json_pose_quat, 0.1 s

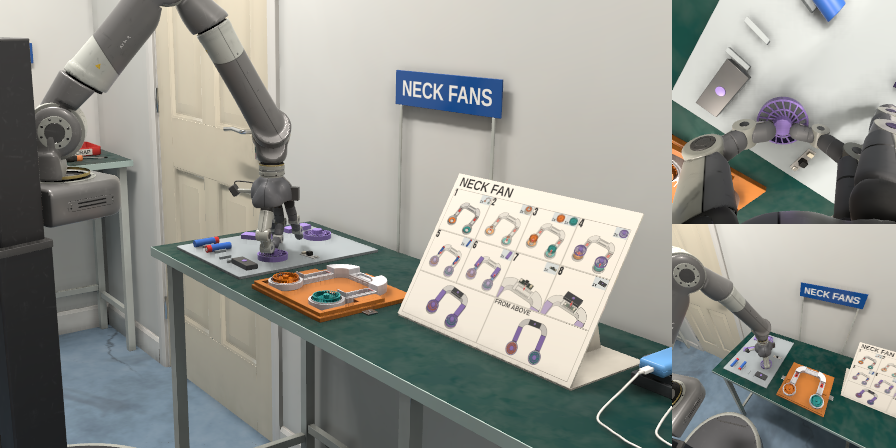R 435 -272 830, 0 0 -100, 90 44 0, 16, tips 0 -22 158, 30 119 162, 0 17 160, -30 118 163. Camera -985 -1645 1378, 75 62 -24, 64 -77 1
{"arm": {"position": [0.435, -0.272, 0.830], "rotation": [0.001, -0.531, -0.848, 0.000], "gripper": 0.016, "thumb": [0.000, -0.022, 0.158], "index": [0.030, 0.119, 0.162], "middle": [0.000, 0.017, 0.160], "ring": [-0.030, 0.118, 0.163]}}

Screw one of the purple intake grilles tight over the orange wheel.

{"arm": {"position": [0.435, -0.272, 0.831], "gripper": 0.002, "thumb": [0.000, -0.016, 0.155], "index": [0.030, 0.119, 0.161], "middle": [0.000, 0.008, 0.156], "ring": [-0.030, 0.119, 0.162]}}
